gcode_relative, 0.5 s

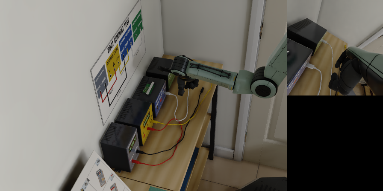R 572 -24 80, 5 11 -99, 1 -99 -11, 10, tips 22 36 128, 24 77 130, 8 53 90, -14 48 80. Base. Camera -58 1184 1389, 42 -58 -70, -85 -51 -8

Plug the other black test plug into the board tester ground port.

G91 G1 X-16.7 Y-21.7 Z0.8 A-1.8 B-1.3 C-19.4 S10.3
